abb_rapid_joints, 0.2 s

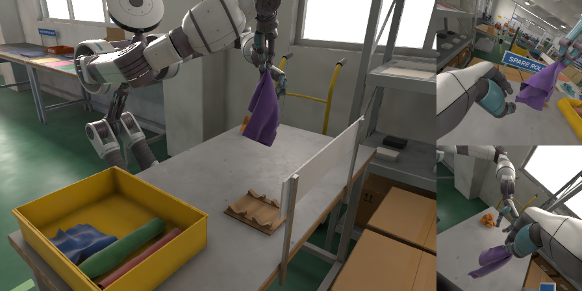R joints 130 17 -65 60 116 -97 -52, 800 28 1253, -1 0 -100, -26 97 0, 0, tips 18 49 153, 26 62 154, 5 62 154. L joints 147 67 -116 118 77 -24 90, 747 169 1109, 12 -80 -59, -99 -15 0, 24, tips 21 -36 153, 30 -80 154, 6 -80 154. Torso joints 384. Base. Camera 1386 -961 1465, -56 71 -42, 78 62 1
T_ROB_R: MoveAbsJ [129.9,17.0,-65.3,59.9,116.0,-97.1,-51.6], vmax, fine, tool0;
T_ROB_R: g_MoveTo 0.0;
T_ROB_R: Set_thumb [18.2,49.3,152.7];
T_ROB_R: Set_index [25.9,62.5,154.0];
T_ROB_R: Set_middle [5.3,62.0,153.8];
T_ROB_L: MoveAbsJ [147.1,67.4,-116.3,117.7,77.0,-23.6,89.8], vmax, fine, tool0;
T_ROB_L: g_MoveTo 24.2;
T_ROB_L: Set_thumb [21.5,-35.5,153.0];
T_ROB_L: Set_index [29.6,-79.8,154.5];
T_ROB_L: Set_middle [5.9,-80.4,154.2];
Set_torso [384.3];
Set_base [0.0,0.0,0.0];

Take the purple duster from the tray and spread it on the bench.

T_ROB_R: MoveAbsJ [129.8,17.0,-65.3,59.8,116.0,-97.1,-51.7], vmax, fine, tool0;
T_ROB_R: Set_thumb [24.3,76.6,141.5];
T_ROB_R: Set_index [28.3,45.5,146.1];
T_ROB_R: Set_middle [7.0,54.1,149.3];
T_ROB_L: MoveAbsJ [143.6,66.1,-112.2,120.9,61.6,-26.4,107.9], vmax, fine, tool0;
T_ROB_L: g_MoveTo 24.3;
T_ROB_L: Set_thumb [21.6,-35.3,153.0];
T_ROB_L: Set_index [29.7,-79.1,154.5];
T_ROB_L: Set_middle [5.8,-80.3,154.2];
Set_base [0.1,0.0,0.0];
